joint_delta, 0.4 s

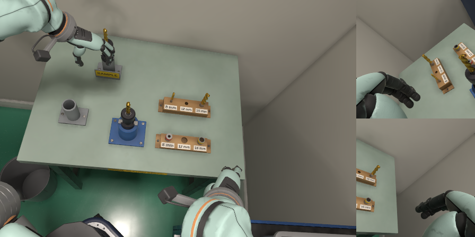R joints 142 63 -79 111 -115 111 -137, 423 -73 356, 0 0 -100, 100 0 0, 81, tips 13 -10 103, 18 89 104, 3 90 105. L joints 124 104 -90 102 142 -83 15, 480 356 283, 0 0 -100, -83 55 0, 55, tips 12 -6 105, 18 -73 106, 3 -73 105. Torso joints 190. Base. Camera 250 -2 875, 41 14 -90, 66 -73 18

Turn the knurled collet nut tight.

L500501501498500497499501t500501500i500500500m500500500 B500500500
